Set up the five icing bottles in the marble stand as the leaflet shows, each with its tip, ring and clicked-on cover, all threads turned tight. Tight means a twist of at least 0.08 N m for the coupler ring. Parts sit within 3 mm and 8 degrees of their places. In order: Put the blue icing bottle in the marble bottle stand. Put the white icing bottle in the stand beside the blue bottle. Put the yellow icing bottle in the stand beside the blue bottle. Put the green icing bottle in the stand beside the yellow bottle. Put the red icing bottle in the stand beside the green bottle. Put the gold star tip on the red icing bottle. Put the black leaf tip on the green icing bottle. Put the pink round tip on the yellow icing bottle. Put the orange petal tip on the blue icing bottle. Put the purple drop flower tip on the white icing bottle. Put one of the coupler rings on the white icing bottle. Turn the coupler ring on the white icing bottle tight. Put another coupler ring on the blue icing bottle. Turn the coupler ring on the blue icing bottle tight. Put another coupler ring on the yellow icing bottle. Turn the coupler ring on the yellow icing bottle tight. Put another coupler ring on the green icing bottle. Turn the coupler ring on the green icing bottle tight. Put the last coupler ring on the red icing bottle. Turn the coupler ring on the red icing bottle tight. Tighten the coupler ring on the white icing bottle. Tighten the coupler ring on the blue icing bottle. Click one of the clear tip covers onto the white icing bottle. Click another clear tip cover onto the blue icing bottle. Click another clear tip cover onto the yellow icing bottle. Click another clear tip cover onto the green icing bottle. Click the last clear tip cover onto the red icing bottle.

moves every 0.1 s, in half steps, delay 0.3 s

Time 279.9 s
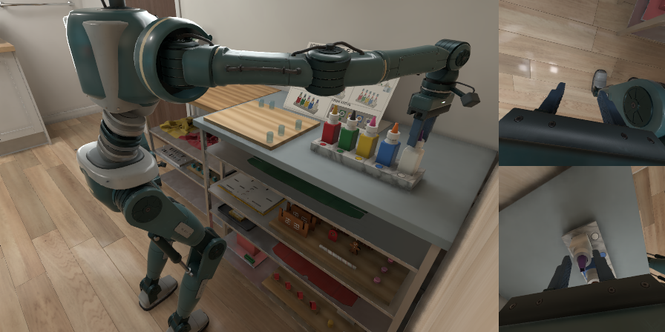C532 R609583416499600500416500446041e536533398 L387713524500600500570500429061e365590546

hold
R500500500500500500496
hold
R500500500500500500496
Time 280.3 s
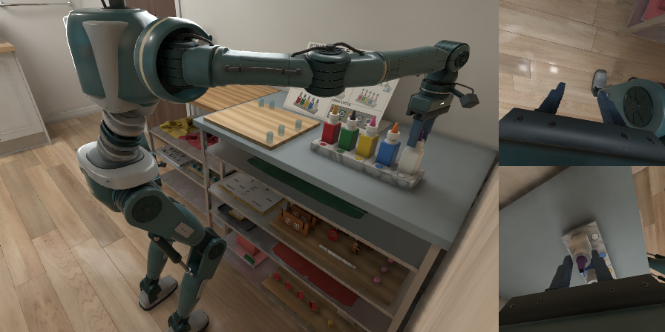C532 R609583416499600500416500446037e536533397 L387714524500600500570500429061e365590546

hold
R500500500500500500496
hold
R500500500500506500500
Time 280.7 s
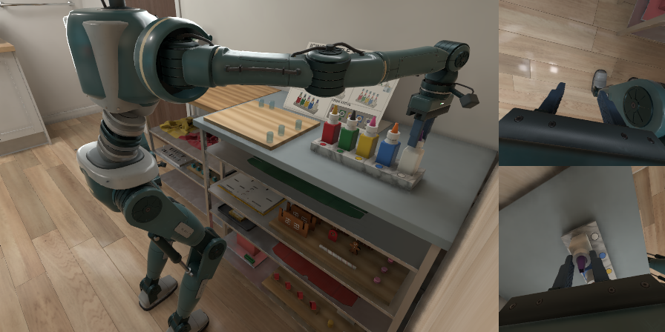C532 R609583416499600500416500447030e536533397 L387714524500600500570500429061e365590546

R500500500500544500500
R500500500499586498500
R500500500497602499496
R501500497500606500496
R499500498500606500500
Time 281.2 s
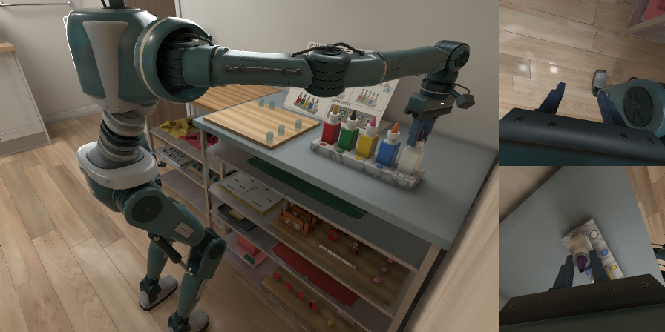C532 R609583416500600501405500467030e536533397 L387714524500600500570500429061e365590546

R499500498498602501500
R498500501500580500496
R498500501500556500507
R498500501500528500500
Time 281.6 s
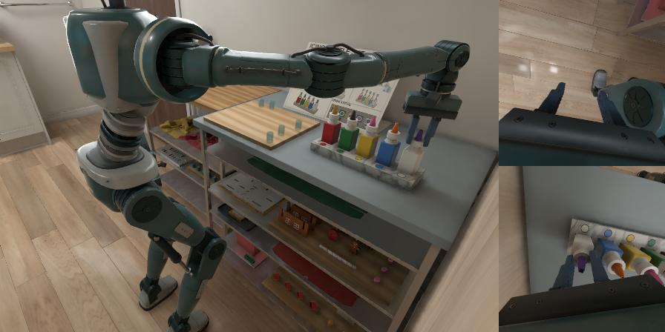C532 R609583416500600500410500544030e536534397 L387713524500600500570500429061e365590546

hold
hold
hold
hold
